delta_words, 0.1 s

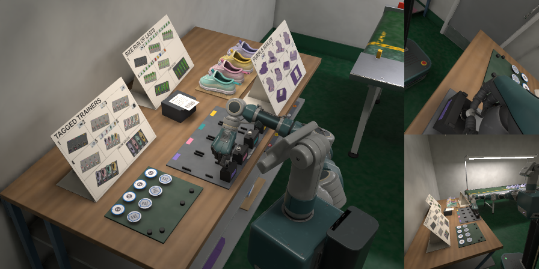R 96 1224 1274, 0 100 1, -47 1 -88, 3, tips 17 34 106, 19 58 108, 7 45 64, -10 42 57, -22 41 52. Base. Camera 2115, 0 65 76, 100 0 0

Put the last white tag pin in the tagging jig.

R left 1 down 11 near 1 close 2t500502499i501495498m500500500r500500500l500500500 B500500500
